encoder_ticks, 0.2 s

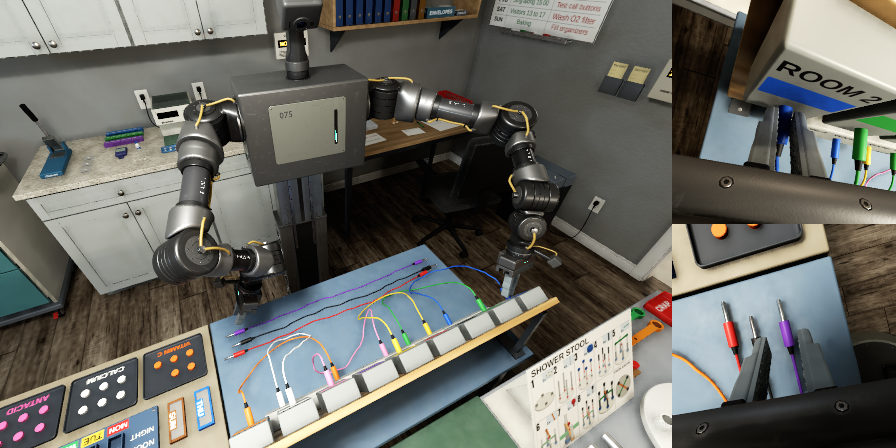R joints 71 19 -137 116 -77 -34 106, 300 -322 87, 1 -43 -90, -100 -4 1, 27. L joints 84 54 -110 83 -46 0 -49, 591 431 204, 28 -16 -95, 18 -96 22, 13. Torso joints 929. Base. Camera 952 -230 944, -72 27 -64, 36 93 -1
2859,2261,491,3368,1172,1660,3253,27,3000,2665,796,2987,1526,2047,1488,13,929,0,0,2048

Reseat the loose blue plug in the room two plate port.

2858,2263,488,3376,1168,1653,3263,27,3008,2689,799,3033,1517,2030,1501,0,929,0,0,2048
